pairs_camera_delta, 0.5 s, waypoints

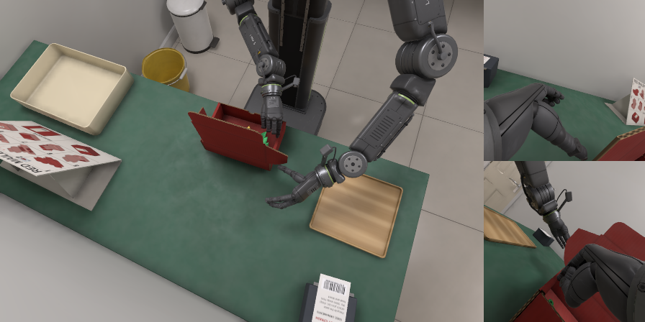R 108 -82 865, 8 82 56, -6 57 -82, 0, tips 17 37 68, 14 40 105, 5 37 62, -9 34 56, -19 33 50. L 90 63 761, -83 -15 54, 35 -89 30, 81, tips 13 11 103, 18 -89 104, 3 -89 105, -10 -90 103, -24 -88 85. Base. Camera 869, -9 -35 -93

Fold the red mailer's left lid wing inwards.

R: position x=+1 y=+3 z=+11 rotation rx=+1.1 ry=-0.3 rz=+0.0 thumb thumb_x=+0 thumb_y=+0 thumb_z=+0 index index_x=+6 index_y=-23 index_z=-13 middle middle_x=+0 middle_y=+0 middle_z=+0 ring ring_x=+0 ring_y=+0 ring_z=+0 little little_x=+0 little_y=+0 little_z=+0 | L: position x=+12 y=-29 z=+12 rotation rx=+0.0 ry=-0.2 rz=-0.5 grip=-11 thumb thumb_x=+0 thumb_y=-10 thumb_z=+1 index index_x=+0 index_y=+10 index_z=+1 middle middle_x=+0 middle_y=+5 middle_z=+0 ring ring_x=+0 ring_y=+5 ring_z=+0 little little_x=+0 little_y=+4 little_z=+2 | base forward=+0 left=+0 turn_left=+0.0
